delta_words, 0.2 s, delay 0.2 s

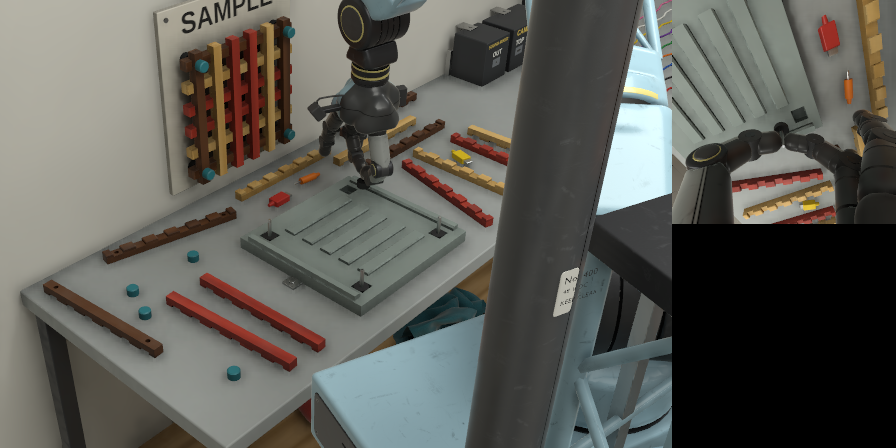R 65 772 1298, -1 100 5, -39 -5 92, 1, tips 0 -15 157, 30 98 175, 0 10 159, -30 98 175. Camera 1676, 1 56 83, 100 -2 0

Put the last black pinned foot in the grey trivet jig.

R left 26 down 7 away 21 tipaway 2 close 1t500504498i500497502m500493497r500497502
